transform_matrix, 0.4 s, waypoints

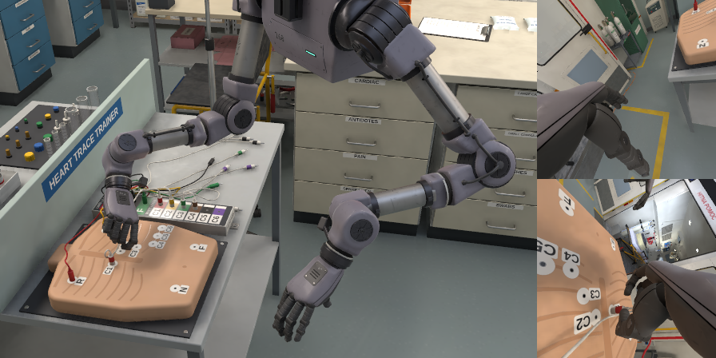R 548 -80 96, 51 16 -85, -3 98 17, 12, tips 16 27 109, 23 65 109, 5 43 74, -11 40 66, -27 38 60. L 330 383 141, 0 0 -100, -100 0 0, 96, tips 15 12 123, 26 -105 124, 5 -106 125, -16 -106 122, -40 -102 103. Base. Camera 854 1061 1044, -45 -69 -56, -83 55 -1
right matrix: -0.861 -0.035 0.507 0.548 0.057 0.985 0.164 -0.080 -0.505 0.170 -0.846 0.096; gripper: 0.012; thumb: 0.016 0.027 0.109; index: 0.023 0.065 0.109; middle: 0.005 0.043 0.074; ring: -0.011 0.040 0.066; little: -0.027 0.038 0.060
left matrix: 0.000 -1.000 0.001 0.330 -1.000 0.000 0.000 0.383 0.000 -0.001 -1.000 0.141; gripper: 0.096; thumb: 0.015 0.012 0.123; index: 0.026 -0.105 0.124; middle: 0.005 -0.106 0.125; ring: -0.016 -0.106 0.122; little: -0.040 -0.102 0.103
base: 0.000 0.000 0.000

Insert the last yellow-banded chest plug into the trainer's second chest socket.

right matrix: -0.858 -0.037 0.512 0.548 0.056 0.985 0.165 -0.080 -0.510 0.171 -0.843 0.095; gripper: 0.013; index: 0.022 0.064 0.109; ring: -0.012 0.041 0.066
left matrix: 0.000 -1.000 0.000 0.329 -1.000 0.000 0.000 0.383 0.000 0.000 -1.000 0.140
base: -0.066 -0.009 0.005
